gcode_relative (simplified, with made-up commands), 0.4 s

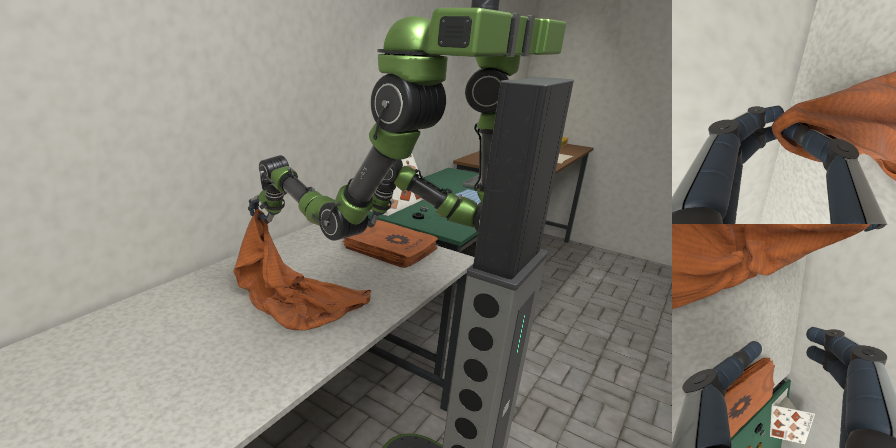R 460 -144 1095, 79 -1 -62, 61 17 77, 49, tips 0 -34 145, 12 33 146, -12 33 146. L 731 52 1085, 78 -15 -61, -63 -13 -77, 0, tips 0 3 139, 12 -9 145, -12 -7 144. Base. Camera -436 1145 1670, 56 -74 -36, -79 -61 3

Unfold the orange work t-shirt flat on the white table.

T1 G91 G1 X0.4 Y-0.2 Z-33.7 A0.0 B0.0 C0.0 S49.4
T2 G91 G1 X0.6 Y-0.1 Z-34.0
